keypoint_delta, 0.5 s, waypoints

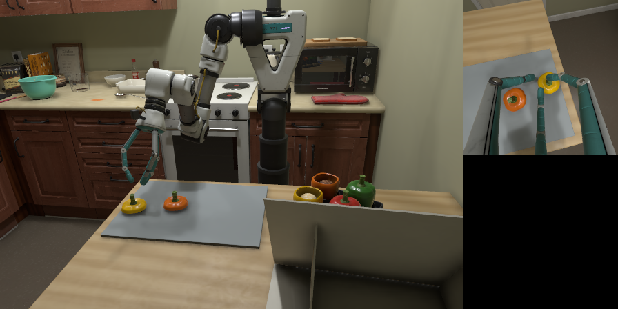R -280 442 847, -21 84 -51, -64 28 72, 28, tips 0 -20 200, 17 10 200, -18 10 200. Base. Camera 544, -2 40 91, 100 4 0

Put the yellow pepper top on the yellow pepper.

R475503502497498496493500504t500500499i500500500m500501500 B500500500
